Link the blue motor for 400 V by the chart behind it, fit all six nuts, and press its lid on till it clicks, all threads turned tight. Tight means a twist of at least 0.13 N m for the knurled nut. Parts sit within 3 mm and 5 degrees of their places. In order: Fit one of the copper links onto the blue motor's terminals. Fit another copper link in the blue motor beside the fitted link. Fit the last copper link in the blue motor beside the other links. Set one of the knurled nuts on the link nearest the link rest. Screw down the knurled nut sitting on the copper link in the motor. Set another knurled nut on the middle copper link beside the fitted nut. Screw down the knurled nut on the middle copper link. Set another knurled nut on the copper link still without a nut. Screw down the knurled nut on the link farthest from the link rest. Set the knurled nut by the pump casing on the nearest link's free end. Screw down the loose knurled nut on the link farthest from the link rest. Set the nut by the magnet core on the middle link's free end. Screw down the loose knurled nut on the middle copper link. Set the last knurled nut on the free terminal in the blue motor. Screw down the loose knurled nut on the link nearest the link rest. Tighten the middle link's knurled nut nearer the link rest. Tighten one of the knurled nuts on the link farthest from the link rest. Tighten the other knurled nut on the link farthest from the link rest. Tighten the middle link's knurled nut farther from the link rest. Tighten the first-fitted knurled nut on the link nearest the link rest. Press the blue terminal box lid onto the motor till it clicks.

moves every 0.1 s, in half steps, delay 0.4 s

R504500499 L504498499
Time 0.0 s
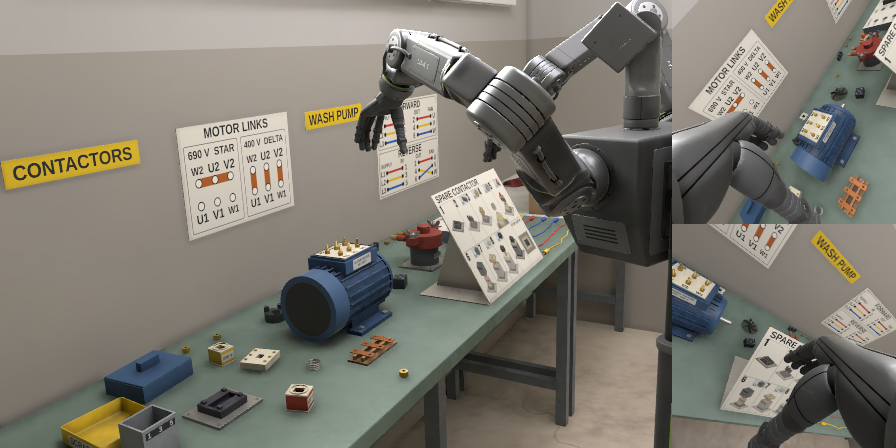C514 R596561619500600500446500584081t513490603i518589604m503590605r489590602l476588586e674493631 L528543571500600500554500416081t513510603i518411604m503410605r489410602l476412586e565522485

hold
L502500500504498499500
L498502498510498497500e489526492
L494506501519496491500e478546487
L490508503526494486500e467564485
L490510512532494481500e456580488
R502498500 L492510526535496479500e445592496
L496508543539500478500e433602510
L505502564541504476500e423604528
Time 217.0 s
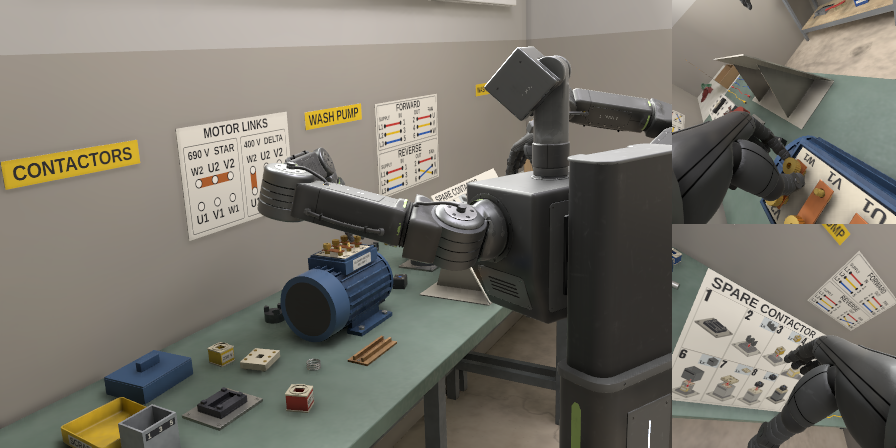C514 R617577652500600500451500587081t513490603i518589604m503590605r489590602l476588586e701552621 L512602630498600499432498427011t515476605i513443605m506462553r491464547l481465543e480554541

L500496500504362499500m500500502r500501504
L500496500504362501500m500500502r500500503l500501503
L500496500502362502500l500500501e570438591
L502498500502362502500l500500501e604416600
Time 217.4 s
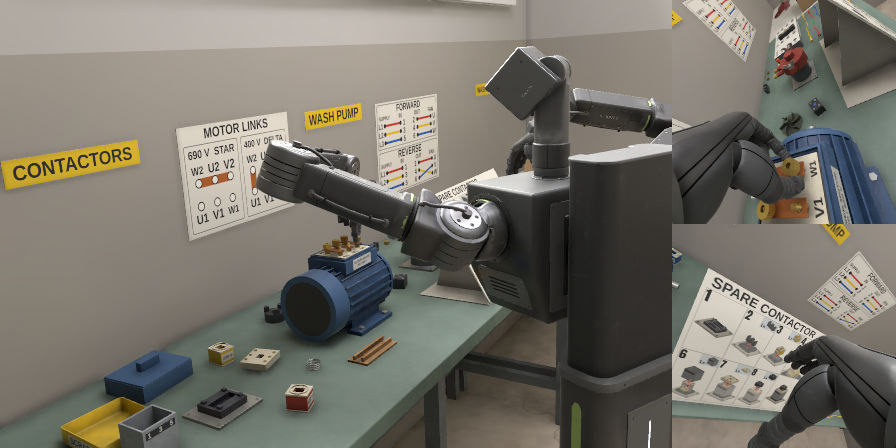C514 R617577652500600500451500587081t513490603i518589604m503590605r489590602l476588586e701552621 L512602629500600498501498400012t513478605i513443605m505464559r492466552l482467546e483544539

L500498498500362502500m500499501e639402603
L500496498499360504500m500499501e656412600
L500494498499368504500e641444592
L502494498500404502500m500500501
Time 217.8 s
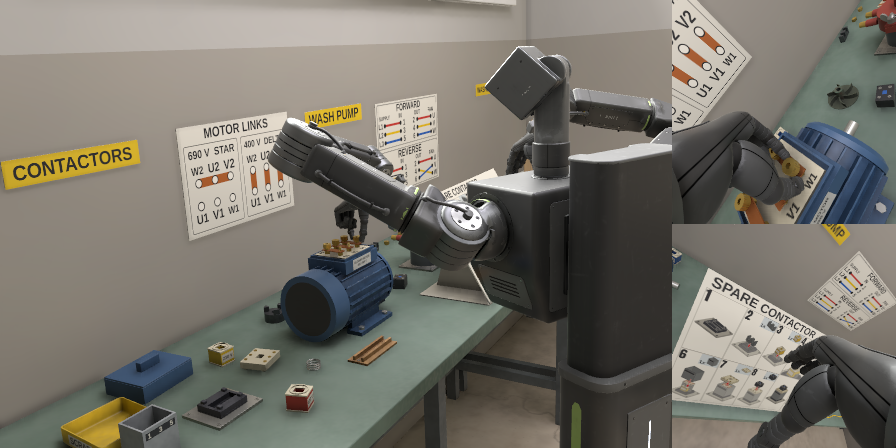C514 R617577652500600500451500587081t513490603i518589604m503590605r489590602l476588586e701552621 L512602630501600500570499429013t513478604i513442605m505464561r492467555l482467550e493534552

L502496498500446502500
hold
hold
hold
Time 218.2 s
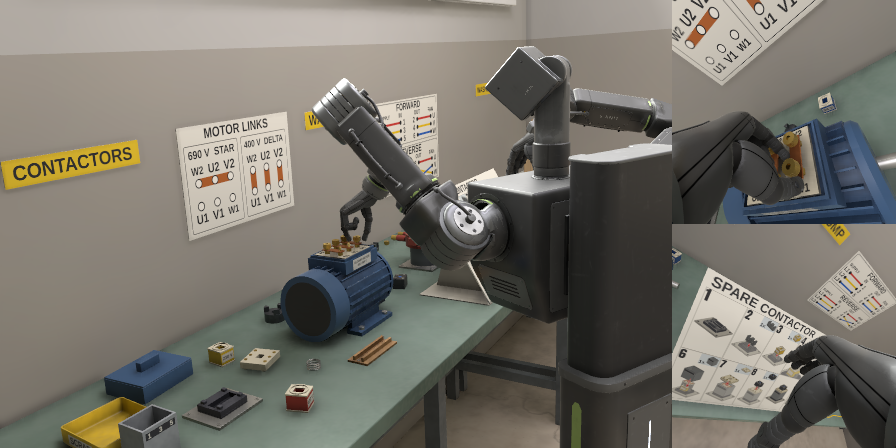C514 R617577652500600500451500587081t513490603i518589604m503590605r489590602l476588586e701552621 L512602630500600500600500502013t513478604i513442605m505463562r492466555l482467550e515523566

hold
hold
Lt499497500i500503500
Lt499495500i500505500
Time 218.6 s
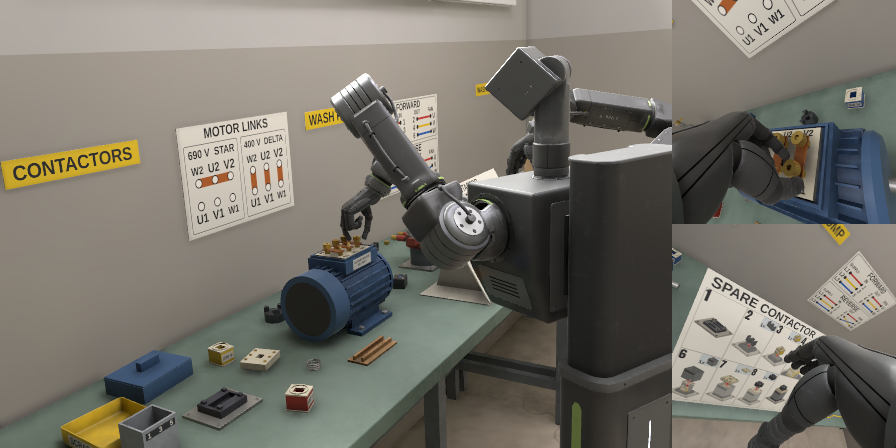C514 R617577652500600500451500587081t513490603i518589604m503590605r489590602l476588586e701552621 L512602630499600500599501511013t513478604i513442605m505464562r492466555l482467550e517523567

Li500505500
L500500498500508500500t500495500i500506500
L498500498500544500500t500496500i500501500
L498500498500586500500t501498499i501504499e458490446
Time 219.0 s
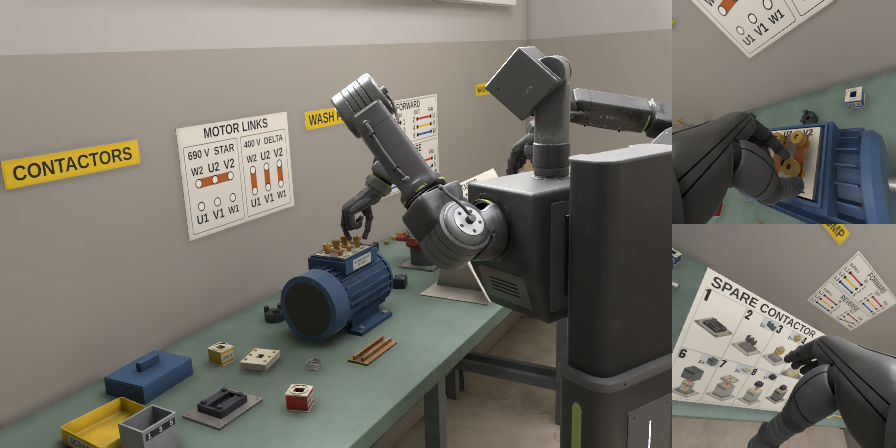C514 R617577652500600500451500587081t513490603i518589604m503590605r489590602l476588586e701552621 L512602630499600500599501511010t512476604i513444605m505464562r492466555l482467550e517523567

L497500496500618500500t501493498i501509497m500500498r500500499l501500499e419508421
L499500494500632498500t501488496i502513496m500500497r500500497l501500498e381544408
L501500496500636498500t500487496i502513496e352592403
L500498498502636500500i502513496m500500497l500500498e354620404
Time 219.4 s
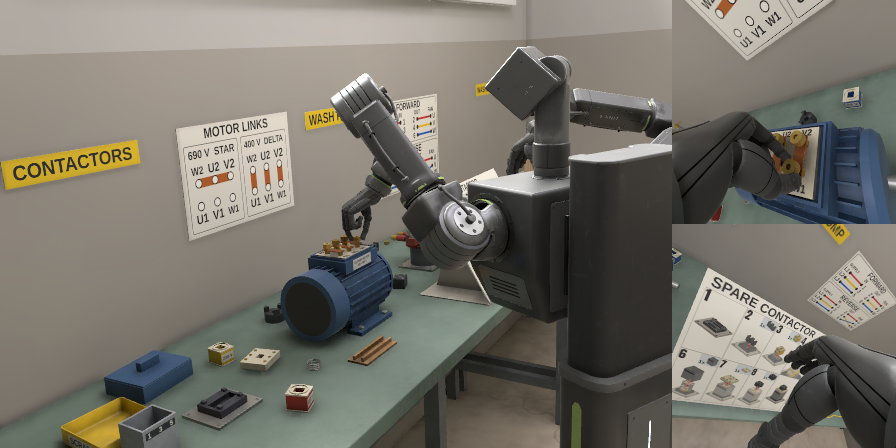C514 R617577652500600500451500587081t513490603i518589604m503590605r489590602l476588586e701552621 L512602630499600500600501499006t512473605i513446606m505464562r492466555l482467550e514522564

L497498496502636502500m500500497r500500498l500500498e379622409
L495498497502634502500i502514495r500500498
L495498497502636500500m500500497r500500498l501500498
L495498497502636500500
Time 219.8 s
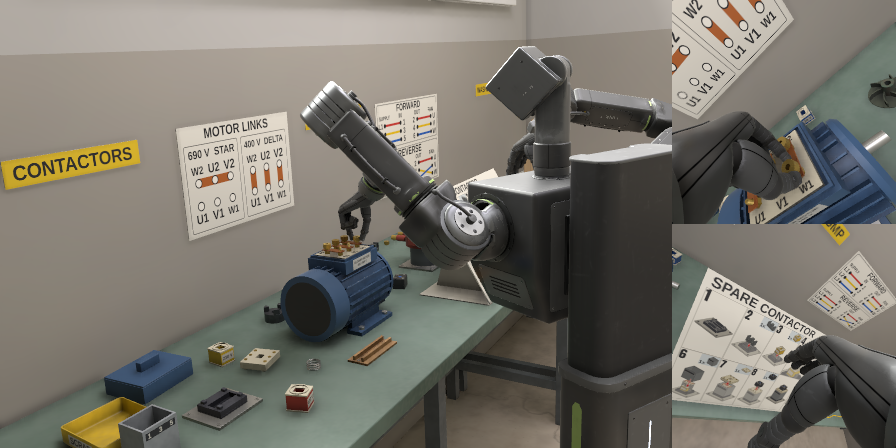C514 R617577652500600500451500587081t513490603i518589604m503590605r489590602l476588586e701552621 L512602630500600499574499432004t513472604i513447606m505464560r492467553l483467548e493533549

L496498499504636497500t499488496m500500497r500500498l500500498
L494498499504636497500
L496498501502636498500e490562542
L496498501501638496500t498488496m500499498r500499498l500499499
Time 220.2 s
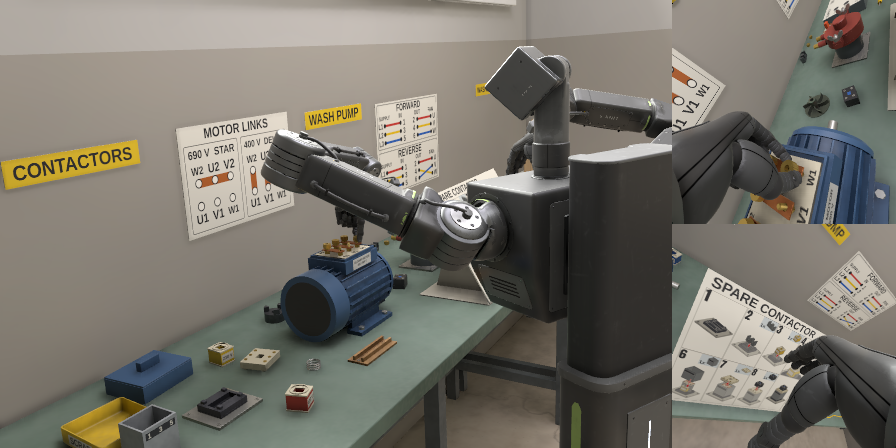C514 R617577652500600500451500587081t513490603i518589604m503590605r489590602l476588586e701552621 L513602630499600498496498400004t514472604i513448605m506463556r492467551l483467546e481548539

L498498500501638496500e515534585
L500498500501632496500
L500496500501596496500t496489496r500499499l500499499
hold
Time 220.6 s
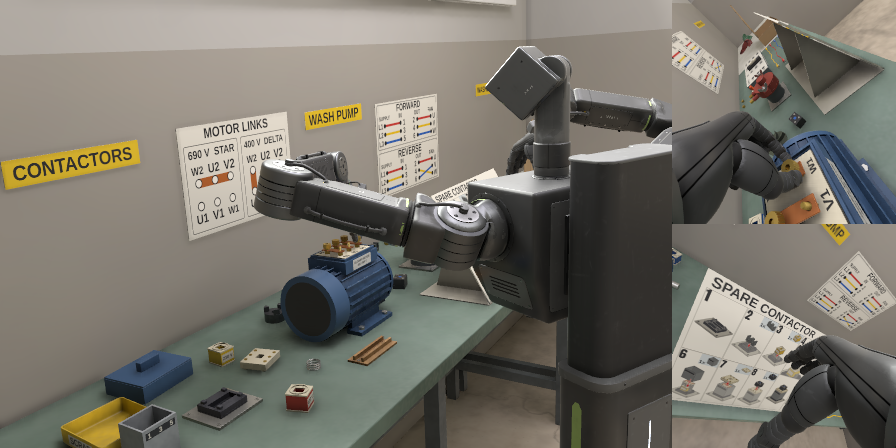C514 R617577652500600500451500587081t513490603i518589604m503590605r489590602l476588586e701552621 L512602630498600499428498430004t515472604i513448605m506463554r492467549l482467544e479558543

hold
hold
Lt496489496r499499500
hold
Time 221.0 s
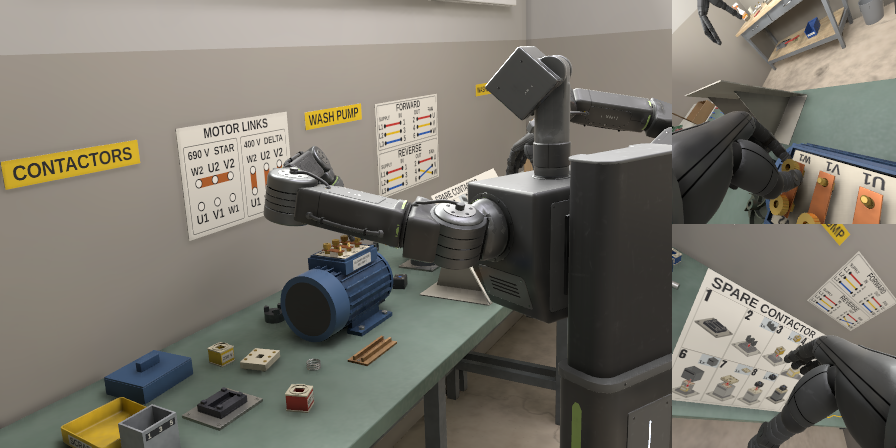C514 R617577652500600500451500587081t513490603i518589604m503590605r489590602l476588586e701552621 L512602630499600501402500482005t515472604i513448605m506462552r492465547l482465543e482562555

L500500498500500500500
hold
hold
L500498500
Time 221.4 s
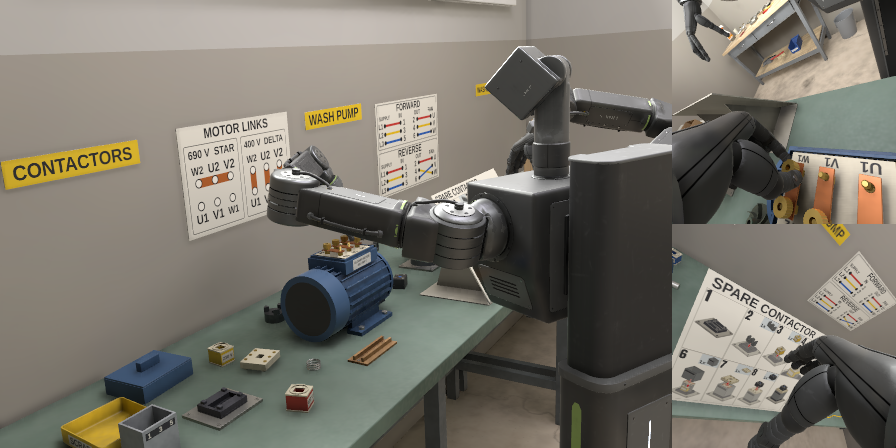C514 R617577652500600500451500587081t513490603i518589604m503590605r489590602l476588586e701552621 L512602630500600501401500484005t515472604i513448605m506462552r492465547l482465543e482562555

Lt496490497i502513496
L500498502t498496499i501506499
Lt500501500i500499500
L500498502498470500500e495488482
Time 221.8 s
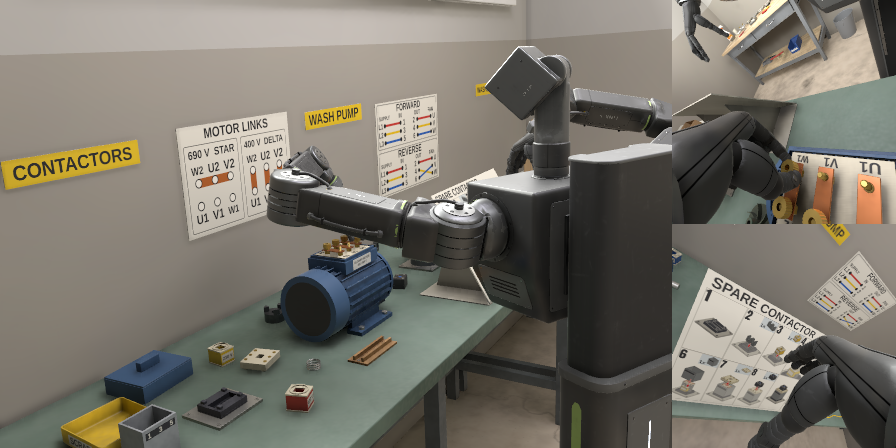C514 R617577652500600500451500587081t513490603i518589604m503590605r489590602l476588586e701552621 L512602629500600501401500485005t514472604i513448605m506462552r491464547l482465543e482562555

L500498502498426500500t500501500i500499500
L500498500500388500500t500502500i500498500e482466422
L501498496502370498500t500503500i500497500
L501498494504364497500
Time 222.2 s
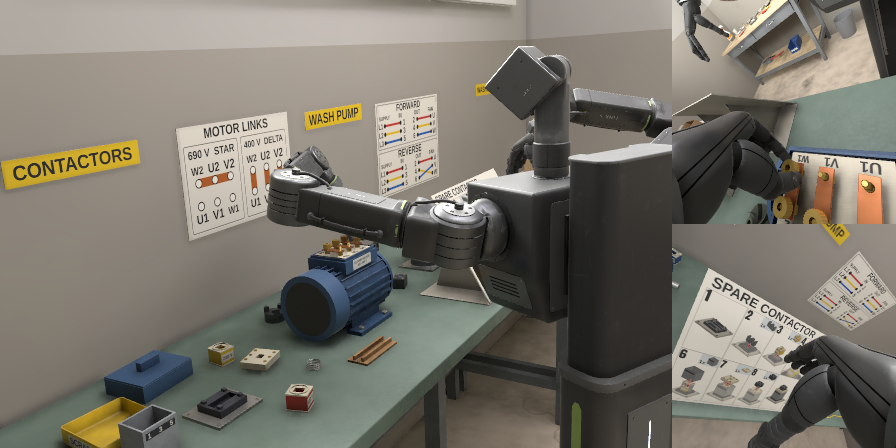C514 R617577652500600500451500587081t513490603i518589604m503590605r489590602l476588586e701552621 L512602630500600501401500484007t514474604i513446606m506462552r491464547l482465543e482562555

L503496495504364497500t499502500m500501504r500501503l500501503e512428444
L504498497504364497500m500502506e522426468
L504496497504362497500t499501500m500502506r501502504l500501505e524438496
L504496497504362497500t499501500m500500503r500501505
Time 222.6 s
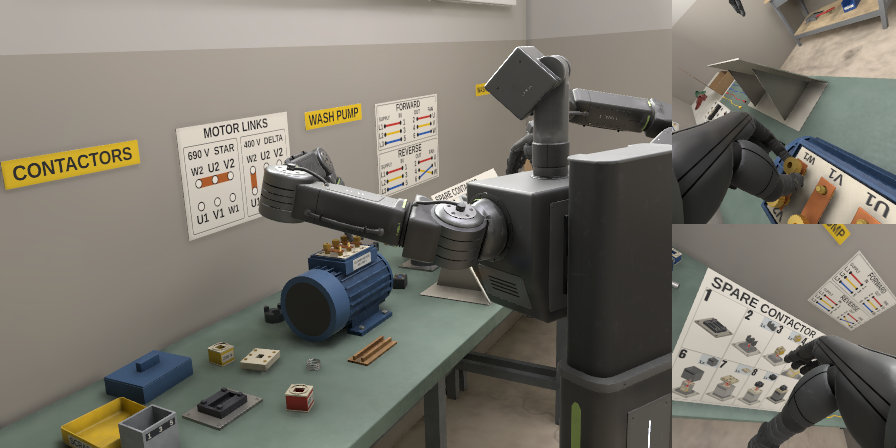C514 R617577652500600500451500587081t513490603i518589604m503590605r489590602l476588586e701552621 L511602630498600499435498424011t514477604i513443606m506462552r491464547l482465543e479555542

L502496500504360499500m500500502
L500496502504360501500m500500502e553440573
L500496502502360502500r500500502l501500501e572432590
L500496500502360502500m500500502e600416598
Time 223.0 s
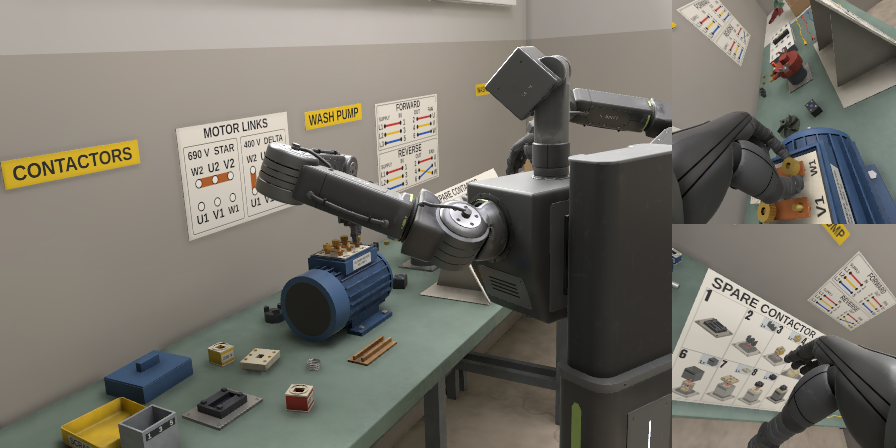C514 R617577652500600500451500587081t513490603i518589604m503590605r489590602l476588586e701552621 L512602629500600498506498400012t513478604i513443606m506464559r492467552l481466548e483545539

L500498498500358502500e626412603
L499498496501358504500l500501501e651414603
L499496496499360504500m499499501e650438599
L502494498501390504500
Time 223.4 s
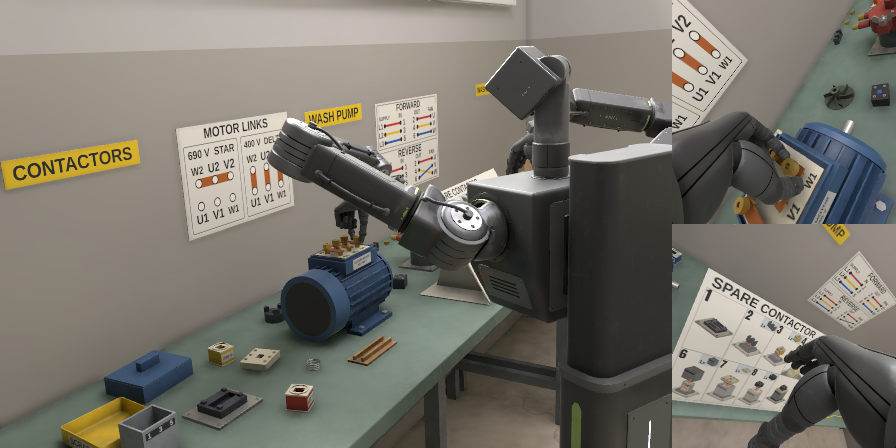C514 R617577652500600500451500587081t513490603i518589604m503590605r489590602l476588586e701552621 L512602630501600500567499426012t513478604i513443606m506465560r491467555l482466549e493534551

L504496499500434502500e566490547
L502498498
hold
hold
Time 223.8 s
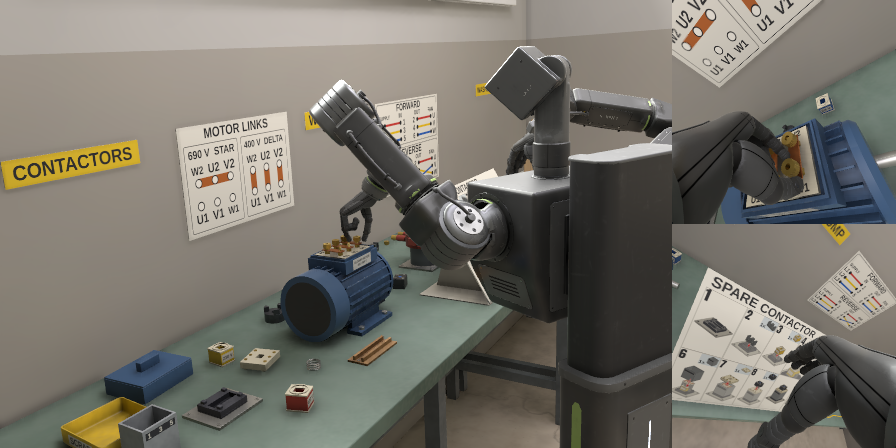C514 R617577652500600500451500587081t513490603i518589604m503590605r489590602l476588586e701552621 L512602630500600500600500495012t513478604i513443606m505464562r492467556l482467550e515523566

L502498498500498500500
hold
hold
Lt500496500i500505500
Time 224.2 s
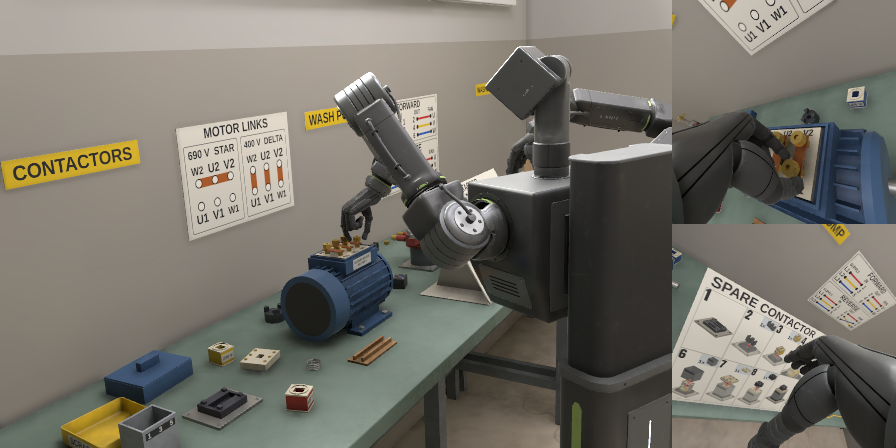C514 R617577652500600500451500587081t513490603i518589604m503590605r489590602l476588586e701552621 L512602630500600501599500515013t513478604i513443606m505464562r492467556l482467550e518522568

L497500496500502500500t500495500i500506500
Li500506500
L499500496500510500500t500496500i500502499
L499498496500544500500t500498500i501505499
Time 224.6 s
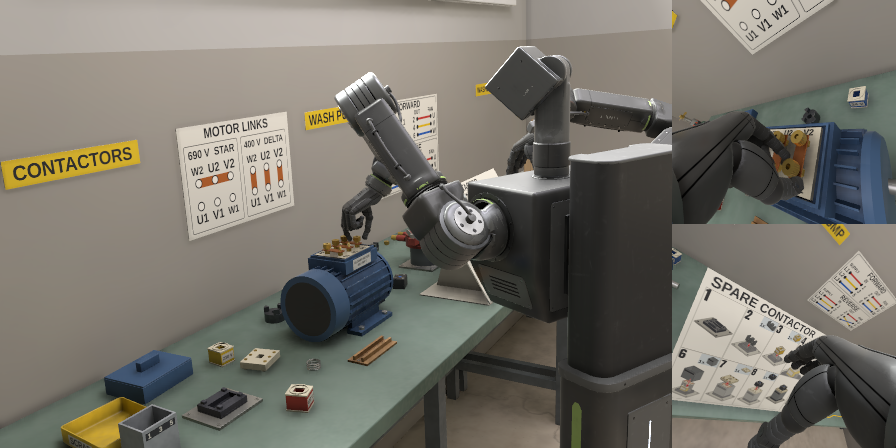C514 R617577652500600500451500587081t513490603i518589604m503590605r489590602l476588586e701552621 L512602630499600500599500515013t513478604i513443606m505464562r492467556l482467550e518522568

L499498496500584500500t500493498i501509497m500500499r500499499l500500499
L499500496500616500500t501489496i502514496m500500497r500500497l501500498e416508424
L499500496500632500500t501488495i502514495e374548412
L502498498500636500500t500488496m500500497l501499498e352586405
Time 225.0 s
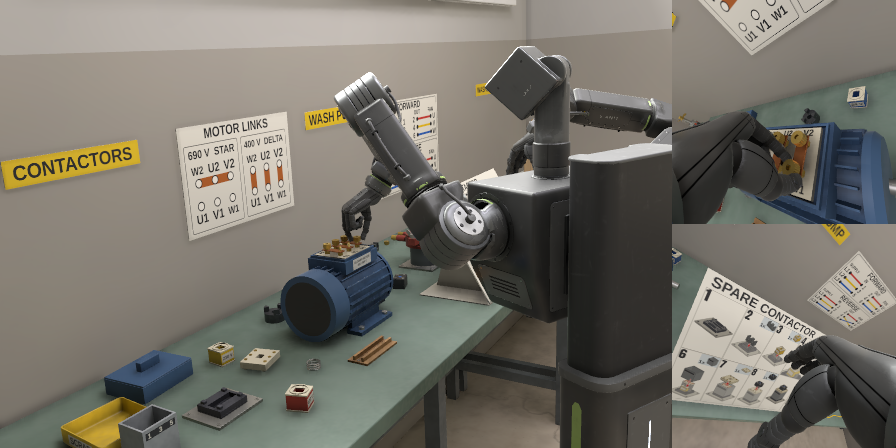C514 R617577652500600500451500587081t513490603i518589604m503590605r489590602l476588586e701552621 L512602630499600500599501512007t513474605i513446606m505464562r492467556l482467550e517522567

L500498498500636500500i502514495m500500497r500500498l501500498e352618403
L497498496502636500500t499489497r500500498
L497498496502636500500m500500497r500500498l500500498
L497498496502636500500
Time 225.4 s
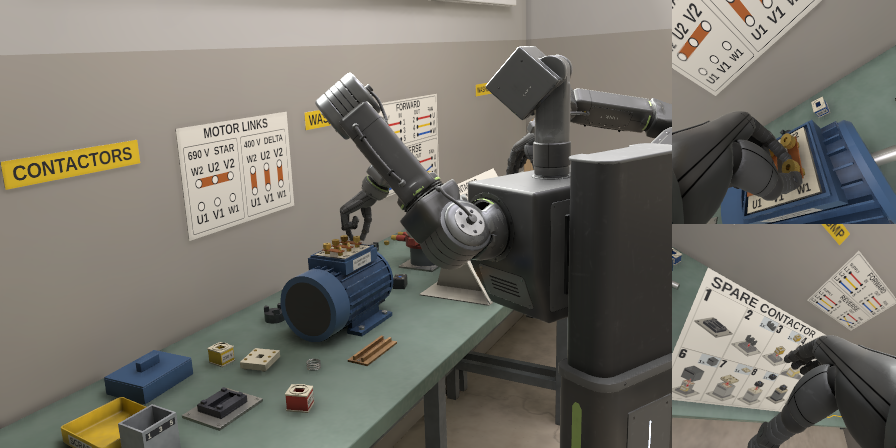C514 R617577652500600500451500587081t513490603i518589604m503590605r489590602l476588586e701552621 L512602630500600499582500443005t514472604i513448605m505463559r492467553l482467548e500527554

L498498498502636500500m500500498r500500498l500500498
L498498498502636500500m500500498r500500498l500500498
L498498498504634497500
L498498500502636498500e486566539
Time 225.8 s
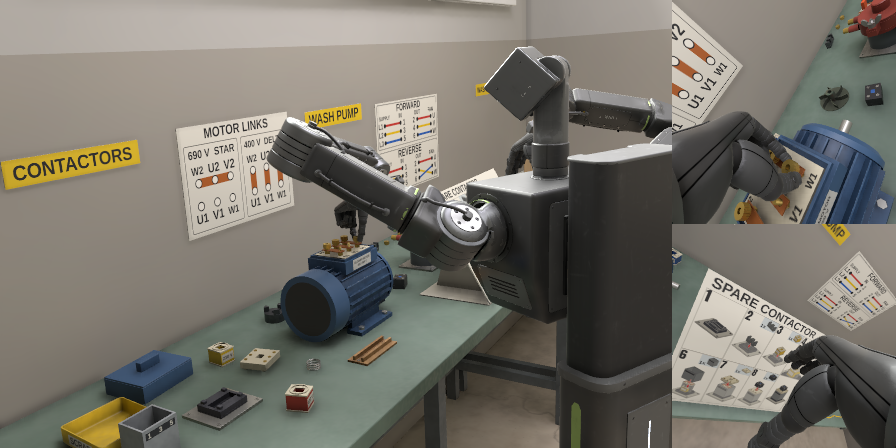C514 R617577652500600500451500587081t513490603i518589604m503590605r489590602l476588586e701552620 L512602630499600498519499402005t513473604i513448605m505463556r492467551l482467546e484543540

L498498500501636496500m500499499r500499499l500499499
L500498500499638496500e512536583
L502498500499632496500
L502498498499596496500
